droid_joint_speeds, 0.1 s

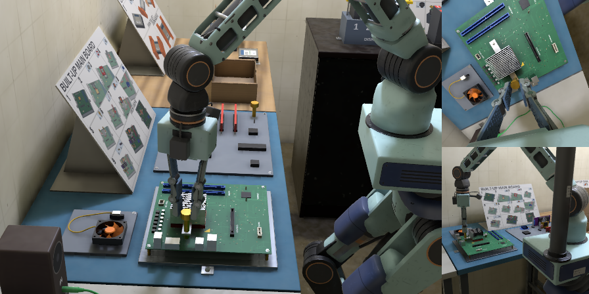R joints -31 37 5 92 -4 50 -42, 474 306 99, 1 1 -100, -98 19 0, 22. Torso joints 338. Base. Camera 344 1208 727, 7 -88 -48, -100 -9 3

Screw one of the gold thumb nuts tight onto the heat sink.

[-0.29, 0.00, -0.42, 0.01, 0.36, -0.01, 1.70, 0.87, 0.000, 0.000, 0.000, 0.00]
